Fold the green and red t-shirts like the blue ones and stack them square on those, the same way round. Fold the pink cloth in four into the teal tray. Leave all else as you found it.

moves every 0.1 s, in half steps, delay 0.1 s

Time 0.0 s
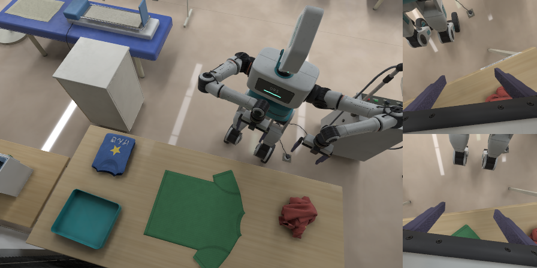C563 R572783394500600500587500450128e512726438 L648791368500600500587500450128e720716387

hold
B501500497
B502500489
B504500478
L498500499 B506500467
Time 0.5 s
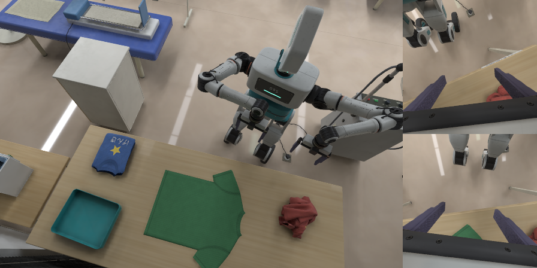C563 R569783395500600500585500448128e510726440 L644791366500600500585500447128e717716383

B508500457
R497500501 L498500499 B510499447
B511499439
B512499433
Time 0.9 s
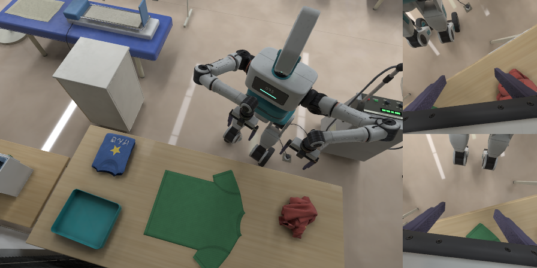C563 R555783401500600500576500435128e504726455 L624791360500600500576500435128e699716366

B513499428
B514499424
L497500501 B514499422
B514499422
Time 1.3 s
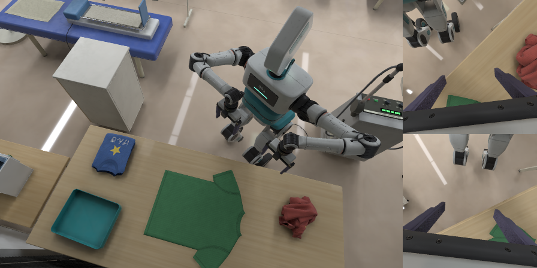C563 R537783413500600500559500419128e499726477 L595791358500600500559500419128e668715346

B514499423
B514499426
B513499430
B511499436
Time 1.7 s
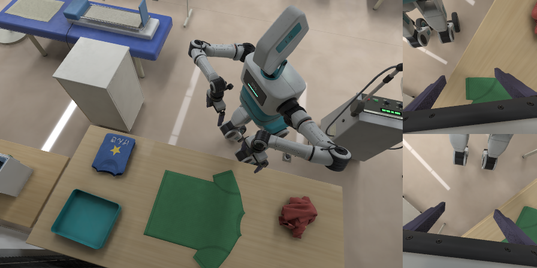C563 R521783428500600500540500408128e499726500 L565791362500600500539500408128e634715334

B510500443
B509500452
L501500498 B507500461
B505500471
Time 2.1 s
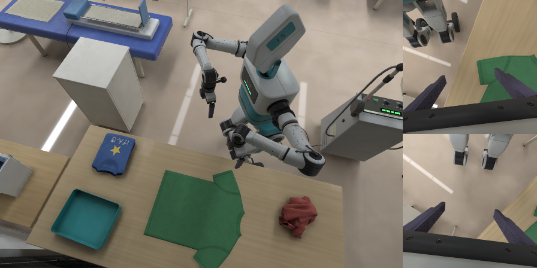C563 R513783441500600500525500403128e502726514 L547791368500600500525500403128e611715330

L503500499 B503500482
R501500498 B502500493
L503500499 B508500499
R501500498 B521500501
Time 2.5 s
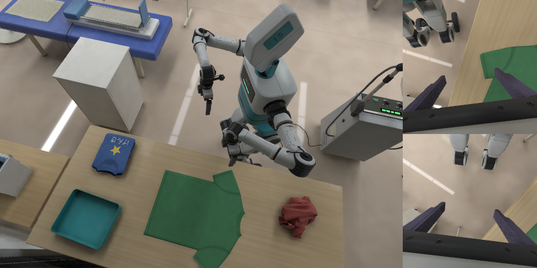C563 R511782443500600500522500402128e502726517 L543791369500600500522500402128e605716329

B536500501
B548500500
B555500500
B559500501
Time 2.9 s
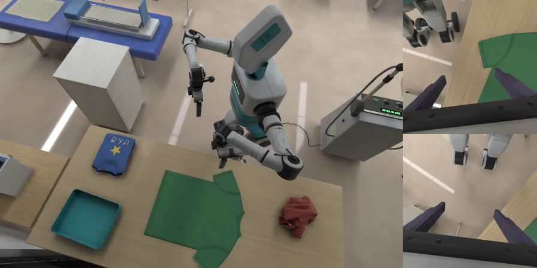C563 R492783439500600500522500402128e483726512 L524791365500600500522500402128e587716325

B558500501
B553500500
B543500500
B531500500
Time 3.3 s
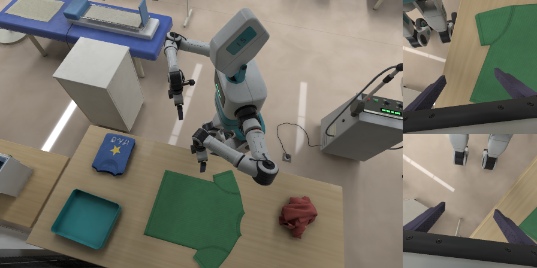C563 R469783433500600500522500403128e460726507 L501791360500600500522500402128e564716319

B516500500
B505500502
B501500508
B503500517
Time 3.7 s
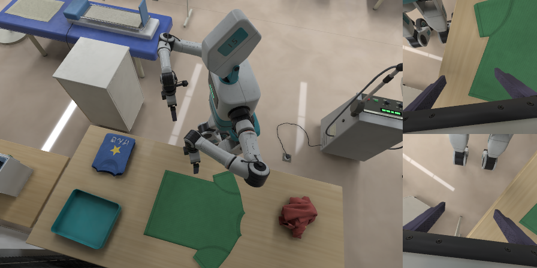C563 R466783432500600500523500403128e455726505 L498791358500600500523500403128e561716319

B506500526
B509500534
R501500498 L501500498 B511500542
B513501549
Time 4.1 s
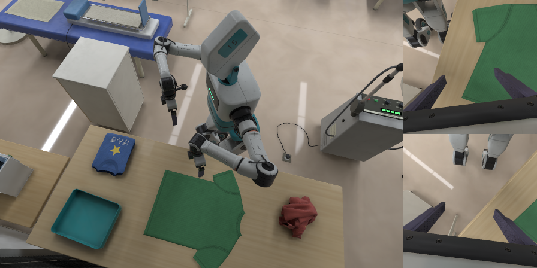C563 R465783422500600500533500406128e447726494 L504791352500600500532500405128e571716319

B515501556
B516501562
L502500501 B517501567
B519501572
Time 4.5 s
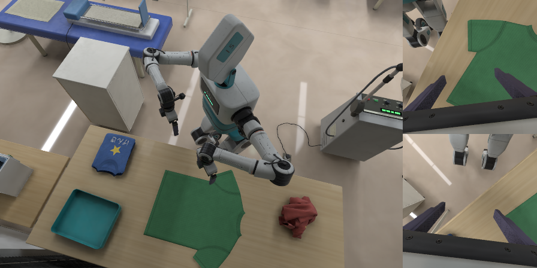C563 R465783403500600500550500413128e435726471 L517791342500600500549500413128e589716321

B520501576
B520501579
B520502580
B520502581
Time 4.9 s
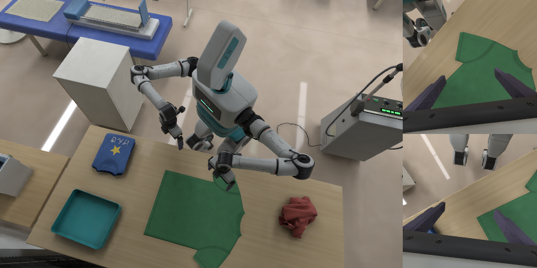C563 R471783379500600500569500427128e426726438 L536791332500600500569500427128e611716330

R501500498 B521502581
B521501581
B520501579
B519501575
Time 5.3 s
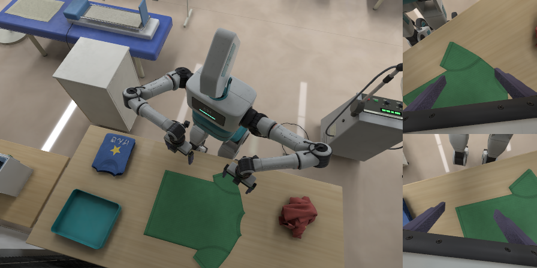C563 R483783357500600500584500446128e424726403 L557791328500600500584500446128e631716344

B518502571
B517501567
B516501561
B514501555
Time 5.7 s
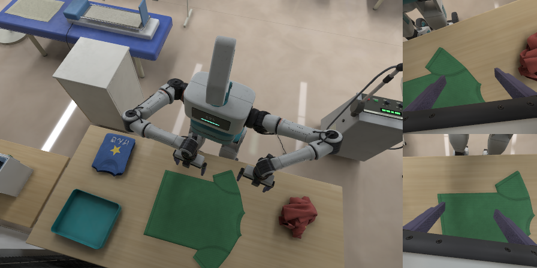C563 R497783342500600500594500465128e430726375 L575791328500600500593500465128e644716358

B512501548
R499500502 L500500500 B510500541
B508500533
L498500499 B506500524
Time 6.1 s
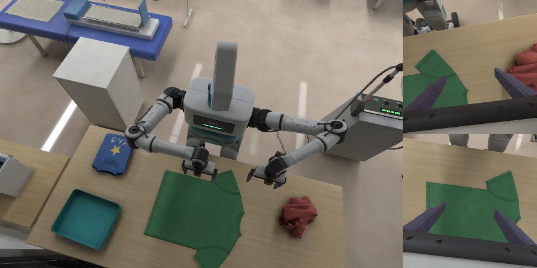C563 R507783334500600500597500477128e436726358 L587791330500600500597500477128e651716369

B504500516
R498500499 L498500499
hold
hold
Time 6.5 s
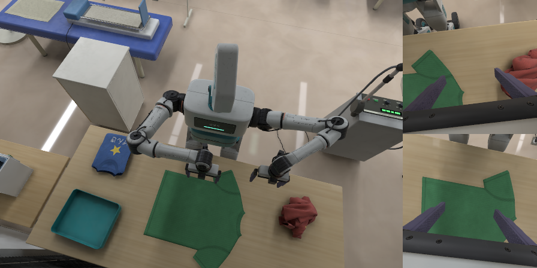C563 R509783332500600500598500480128e438726354 L589791331500600500598500480128e652716371

hold
hold
R500498500 L500498500
R500486500e500486500 L500486500e500486500
R500468500e500468500 L500468500e500468500
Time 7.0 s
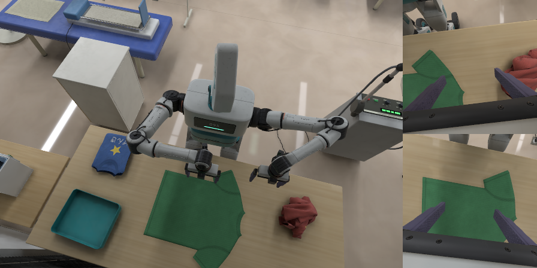C563 R509782332500600500598500480128e438725354 L589790331500600500598500480128e651715371

R500454500e500456500 L500454500e500456500
R500450500e502454501 L500450500e499454502
R500452500e502456501 L500452500e499458502
R500460500e500460500 L500460500e500462500
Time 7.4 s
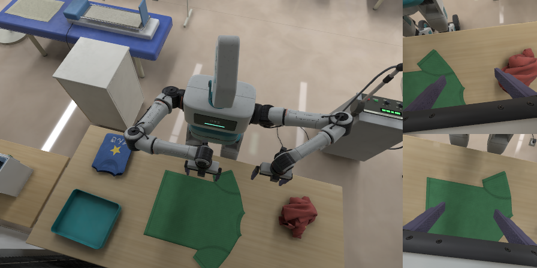C563 R509771332500600500598500480128e438716354 L589779331500600500598500480128e651705371

R500474500e498466499 L500474500e501466496
L500492500e501482498
hold
hold
